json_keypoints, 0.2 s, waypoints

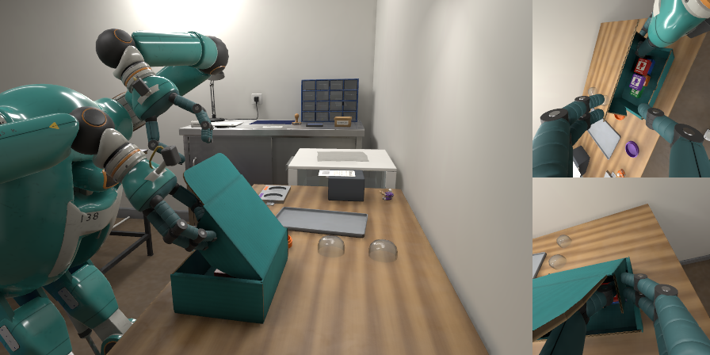R 533 -241 136, 71 11 -69, -3 -98 -18, 0, tips 0 -8 145, 12 6 146, -12 8 146. L 452 -107 252, 64 -7 -76, -74 -32 -59, 46, tips 0 32 146, 12 -31 147, -12 -31 147. Base. Camera 772 -741 363, -26 93 -24, 96 26 -2
{"right": {"points": [447.8, -254.4, 219.5, 533.6, -231.5, 138.2, 533.1, -251.2, 134.5], "thumb": [0.0, -8.0, 144.9], "index": [11.5, 6.4, 146.0], "middle": [-11.5, 8.0, 146.4]}, "left": {"points": [374.5, -99.0, 343.5, 427.1, -117.3, 232.2, 476.1, -96.3, 271.6], "thumb": [0.0, 32.1, 145.7], "index": [11.5, -31.1, 146.6], "middle": [-11.5, -31.5, 146.6]}, "base": [0.0, 0.0, 0.000]}

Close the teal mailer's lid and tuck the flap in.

{"right": {"points": [448.8, -254.3, 217.6, 534.1, -231.3, 135.8, 533.6, -251.0, 132.2], "thumb": [0.0, 3.0, 138.7], "index": [11.5, -0.7, 143.8], "middle": [-11.5, -3.4, 140.8]}, "left": {"points": [384.5, -111.9, 348.2, 435.3, -124.9, 235.2, 486.3, -113.6, 276.5], "thumb": [0.0, 32.2, 145.6], "index": [11.5, -32.0, 146.5], "middle": [-11.5, -31.4, 146.6]}}
